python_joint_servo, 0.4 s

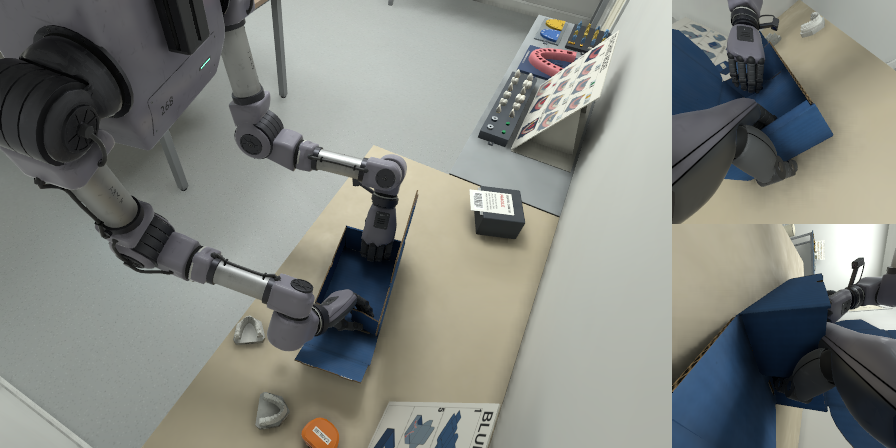R joints -10 -10 92 45 -54 -129, 428 -75 20, 69 8 -72, -4 100 7, 0, tips 12 38 124, 21 55 125, 5 52 126, -11 50 121, -29 53 109. L joints 5 -7 85 26 -88 -87, 400 137 19, 0 7 -100, -5 100 7, 22, tips 15 -29 124, 22 -65 125, 5 -66 125, -12 -65 121, -32 -66 110. Torso joints 651. Base. Camera 479 -512 944, -16 59 -79, 96 29 3
right.servo_j([-0.170, -0.178, 1.612, 0.785, -0.951, -2.253])
right.gripper.move(0.000)
right.move_thumb(0.012, 0.038, 0.124)
right.move_index(0.021, 0.055, 0.125)
right.move_middle(0.005, 0.052, 0.126)
right.move_ring(-0.011, 0.050, 0.121)
right.move_little(-0.029, 0.053, 0.109)
left.servo_j([0.085, -0.118, 1.483, 0.458, -1.536, -1.520])
left.gripper.move(0.022)
left.move_thumb(0.015, -0.029, 0.124)
left.move_index(0.022, -0.065, 0.125)
left.move_middle(0.005, -0.066, 0.125)
left.move_ring(-0.012, -0.065, 0.121)
left.move_little(-0.032, -0.066, 0.110)
torso.move(0.651)
base.move(0.000, 0.000, 0.000)

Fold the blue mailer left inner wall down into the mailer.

right.servo_j([-0.177, -0.159, 1.611, 0.819, -0.951, -2.277])
right.gripper.move(0.002)
right.move_thumb(0.013, 0.037, 0.124)
right.move_index(0.021, 0.058, 0.125)
right.move_middle(0.005, 0.054, 0.126)
right.move_ring(-0.011, 0.053, 0.122)
right.move_little(-0.029, 0.056, 0.109)
left.servo_j([0.082, -0.118, 1.486, 0.457, -1.536, -1.520])
left.move_index(0.022, -0.064, 0.125)
left.move_middle(0.005, -0.065, 0.125)
left.move_ring(-0.012, -0.064, 0.121)
